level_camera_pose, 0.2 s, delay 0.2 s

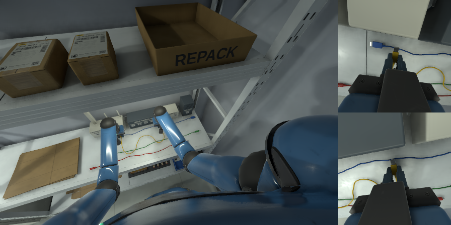R -66 780 479, -6 98 19, 96 0 29, 15. L -338 779 397, -6 98 20, 96 0 28, 15. Base. Camera 828, 0 79 61, 100 0 0
R483695370494598519596500529015 L416695349494598520596500528015 B500500500

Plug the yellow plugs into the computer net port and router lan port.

R483695372494598519596500529000 L415695351494598520596500528000
